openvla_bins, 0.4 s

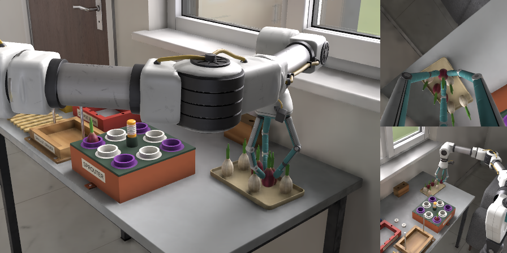R 179 104 1138, 0 92 38, -89 -18 42, 22, tips 0 -18 199, 14 8 199, -15 9 199. Base. Camera 605, 0 -92 -38

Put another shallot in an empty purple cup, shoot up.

70 86 119 128 128 128 10 128 128 128 128 128 128 128 128 128 128 128 128
